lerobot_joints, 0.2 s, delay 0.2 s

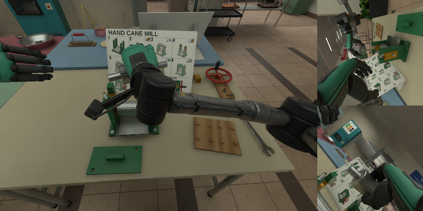R joints 72 25 -73 128 -3 -90 58, 491 40 1066, 68 0 -74, 70 32 64, 44, tips 15 15 124, 20 73 125, 4 74 126, -12 75 121, -27 71 109. L joints 22 38 26 119 91 -94 -96, 470 303 1081, 80 -16 -57, 19 98 0, 47, tips 15 -16 125, 21 -78 125, 4 -78 125, -12 -78 122, -28 -80 109. Torso joints 244. Base. Head -3 40. Camera 140 -4 1296, 68 -4 -74, -5 -100 1
{"right_j1.pos": 71.5, "right_j2.pos": 25.5, "right_j3.pos": -72.6, "right_j4.pos": 128.5, "right_j5.pos": -2.8, "right_j6.pos": -90.0, "right_j7.pos": 58.4, "right_grip.pos": 46, "right_thumb_x.pos": 15.3, "right_thumb_y.pos": 14.8, "right_thumb_z.pos": 124.4, "right_index_x.pos": 20.2, "right_index_y.pos": 73.2, "right_index_z.pos": 125.2, "right_middle_x.pos": 4.0, "right_middle_y.pos": 74.1, "right_middle_z.pos": 125.7, "right_ring_x.pos": -12.1, "right_ring_y.pos": 75.3, "right_ring_z.pos": 121.3, "right_little_x.pos": -26.6, "right_little_y.pos": 70.8, "right_little_z.pos": 108.7, "left_j1.pos": 22.3, "left_j2.pos": 37.9, "left_j3.pos": 26.4, "left_j4.pos": 119.2, "left_j5.pos": 90.8, "left_j6.pos": -93.6, "left_j7.pos": -96.1, "left_grip.pos": 49, "left_thumb_x.pos": 15.5, "left_thumb_y.pos": -16.1, "left_thumb_z.pos": 124.6, "left_index_x.pos": 21.2, "left_index_y.pos": -77.5, "left_index_z.pos": 125.3, "left_middle_x.pos": 3.7, "left_middle_y.pos": -77.7, "left_middle_z.pos": 125.1, "left_ring_x.pos": -12.3, "left_ring_y.pos": -78.3, "left_ring_z.pos": 121.6, "left_little_x.pos": -27.7, "left_little_y.pos": -79.9, "left_little_z.pos": 109.2, "t1.pos": 244.3, "forward.pos": 0.0, "left.pos": 0.0, "turn_left.pos": 0.0, "pan.pos": -2.9, "tilt.pos": 40.1}

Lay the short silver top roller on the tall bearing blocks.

{"right_j1.pos": 69.1, "right_j2.pos": 11.2, "right_j3.pos": -81.2, "right_j4.pos": 115.0, "right_j5.pos": -22.6, "right_j6.pos": -102.4, "right_j7.pos": 70.0, "right_grip.pos": 30, "right_thumb_x.pos": 15.3, "right_thumb_y.pos": 68.6, "right_thumb_z.pos": 101.5, "right_index_x.pos": 20.2, "right_index_y.pos": 45.3, "right_index_z.pos": 116.2, "right_middle_x.pos": 4.6, "right_middle_y.pos": 57.7, "right_middle_z.pos": 119.6, "right_ring_x.pos": -11.6, "right_ring_y.pos": 69.4, "right_ring_z.pos": 120.2, "right_little_x.pos": -26.6, "right_little_y.pos": 68.8, "right_little_z.pos": 108.7, "left_j1.pos": 22.1, "left_j2.pos": 37.8, "left_j3.pos": 26.7, "left_j4.pos": 119.5, "left_j5.pos": 90.9, "left_j6.pos": -93.7, "left_j7.pos": -96.0, "left_grip.pos": 49, "left_thumb_x.pos": 15.4, "left_thumb_y.pos": -16.0, "left_thumb_z.pos": 124.6, "left_index_x.pos": 21.2, "left_index_y.pos": -77.5, "left_index_z.pos": 124.9, "left_middle_x.pos": 3.7, "left_middle_y.pos": -77.6, "left_middle_z.pos": 125.0, "left_ring_x.pos": -12.3, "left_ring_y.pos": -78.4, "left_ring_z.pos": 121.5, "left_little_x.pos": -27.5, "left_little_y.pos": -79.5, "left_little_z.pos": 108.7, "t1.pos": 244.3, "forward.pos": 0.0, "left.pos": 0.0, "turn_left.pos": 0.0, "pan.pos": -2.9, "tilt.pos": 40.1}
